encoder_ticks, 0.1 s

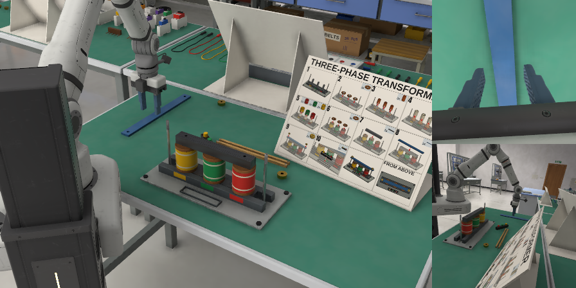R joints 27 41 105 0 34 17, 530 -239 842, 0 0 -100, -70 -71 0, 50. Torso joints 505. Base. Camera -971 -178 1620, 84 -16 -52, -18 -98 0
2355,2515,3246,2050,2433,2245,50,505,0,0,2048

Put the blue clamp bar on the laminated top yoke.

2366,2567,3175,2048,2450,2235,50,505,0,0,2048
